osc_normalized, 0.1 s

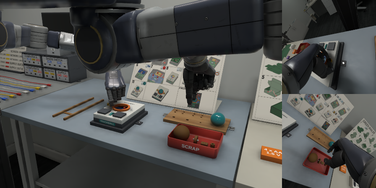R 370 -294 154, 0 0 -100, 100 0 0, 12, tips 15 28 124, 15 66 126, 6 44 74, -10 40 66, -21 39 59. L 426 40 48, 1 -1 -100, 78 63 0, 5, tips 18 -32 106, 18 -61 108, 6 -44 64, -10 -42 57, -22 -41 52. Base. Camera -270 -466 382, 83 45 -32, 48 -88 0

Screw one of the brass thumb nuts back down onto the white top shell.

[0.001, -0.002, -0.001, 0.000, 0.000, 0.000, 0.75, 0.000, 0.000, 0.000, 0.000, 0.000, 0.000, 0.000, 0.000, 0.000, 0.000, 0.000, 0.000, 0.000, 0.000, 0.000, 0.000, 0.002, 0.001, 0.005, 0.007, -0.346, 1.00, 0.000, 0.000, 0.000, 0.000, 0.000, 0.000, 0.000, 0.000, 0.000, 0.000, 0.000, 0.000, 0.000, 0.000, 0.000, 0.000, 0.000, 0.000]
